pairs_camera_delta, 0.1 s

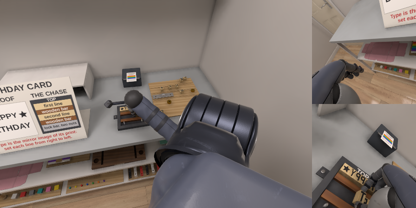R -121 39 773, -1 67 74, -20 -73 66, 11, tips 15 29 124, 15 65 125, 7 45 63, -10 42 56, -22 42 51. L -600 368 415, 0 67 75, 87 37 -33, 96, tips 15 12 123, 21 -106 124, 4 -106 125, -13 -107 122, -28 -104 102. Base. Head -60 48. Camera 654, 0 -67 -75

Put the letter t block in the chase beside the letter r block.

R: position x=+0 y=+7 z=+8 grip=-11 thumb thumb_x=+1 thumb_y=+11 thumb_z=-3 index index_x=+2 index_y=-10 index_z=-3 middle middle_x=+0 middle_y=+0 middle_z=+0 ring ring_x=+0 ring_y=-1 ring_z=+0 little little_x=+0 little_y=+0 little_z=+0 | L: position x=+0 y=+0 z=+0 | base forward=+0 left=+0 turn_left=+0.0 | head pan=+0.1 tilt=+0.0
